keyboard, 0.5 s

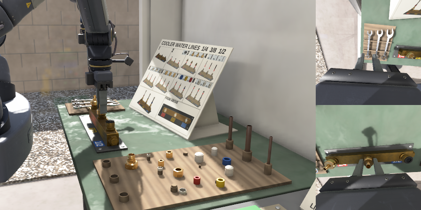R -171 276 1001, 0 100 0, 36 0 -93, 30. L -263 181 1326, 0 100 0, 35 0 -94, 24. Base. Camera 1131, 0 26 97, 100 -1 0

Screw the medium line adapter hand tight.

R> e60 x30
